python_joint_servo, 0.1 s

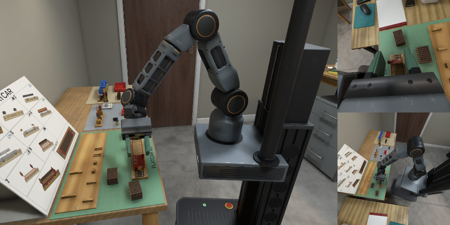R joints -18 21 122 70 60 45, 387 266 88, -18 79 -58, 97 22 0, 45. Torso joints 462. Base. Camera 274 815 477, 3 -91 -42, -100 -4 1
arm.servo_j([-0.313, 0.370, 2.121, 1.217, 1.041, 0.781])
arm.gripper.move(0.045)
torso.move(0.462)
base.move(0.000, 0.000, 0.000)

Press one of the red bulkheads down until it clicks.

arm.servo_j([-0.304, 0.267, 2.090, 1.138, 1.103, 0.917])
arm.gripper.move(0.085)
